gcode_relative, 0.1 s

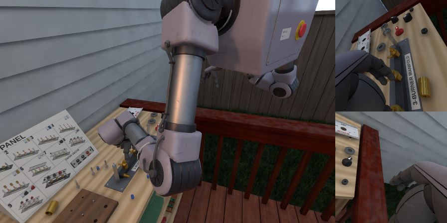R 399 -330 286, -1 0 -100, 100 0 -1, 96, tips 15 -12 123, 26 105 124, 5 106 125, -16 106 122, -40 102 103. L 333 300 137, 0 0 -100, -77 64 0, 73, tips 15 -1 125, 24 -88 126, 5 -90 126, -11 -41 66, -27 -38 59. Base. Camera -257 527 686, 69 -53 -49, -63 -77 -4

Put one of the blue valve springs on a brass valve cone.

T2 G91 G1 X-15.5 Y-8.2 Z-13.9 A0.0 B0.0 C0.0 S55.6
T2 M100 (thumb) 0.0 -3.7 -0.1
T2 M100 (index) -0.3 3.3 0.0
T2 M100 (middle) 0.0 3.1 0.0
